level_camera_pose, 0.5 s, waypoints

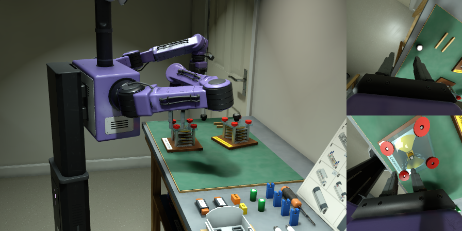R 22 557 1628, 0 100 0, 99 0 -10, 36. L 130 497 2091, 0 100 0, 46 0 -89, 52. Base. Camera 673, 0 30 95, 100 -2 0
R506639657500600500599500490036 L533624773500600500546500411052 B500500500

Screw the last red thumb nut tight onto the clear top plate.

R506639657500600500587500549013 L532624773
